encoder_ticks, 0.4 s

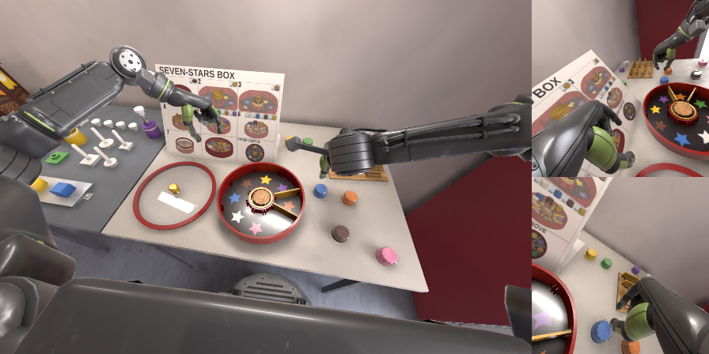R joints 111 35 -116 129 55 -82 113, 439 -123 98, 6 -2 -100, 97 -23 7, 7, tips 15 31 125, 15 63 126, 6 43 72, -10 41 65, -22 40 59. L joints 83 58 -73 87 117 -72 -18, 495 224 159, -26 -23 -94, -63 78 -1, 33, tips 15 -14 124, 15 -80 125, 6 -43 74, -10 -40 66, -22 -39 60. Torso joints 365. Base. Camera 96 9 505, 59 7 -80, 11 -99 0
3308,2441,729,3513,2676,1114,3332,7,15,31,125,15,63,126,6,43,72,-10,41,65,-22,40,59,2991,2702,1215,3034,3375,1232,1838,33,15,-14,124,15,-80,125,6,-43,74,-10,-40,66,-22,-39,60,365,0,0,2048

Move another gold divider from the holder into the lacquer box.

3307,2579,687,3356,2686,1342,3003,8,15,30,125,16,63,126,6,44,74,-10,40,66,-21,39,60,2990,2702,1214,3034,3375,1233,1837,33,15,-13,124,15,-80,125,6,-43,73,-10,-40,65,-22,-39,60,365,0,0,2048
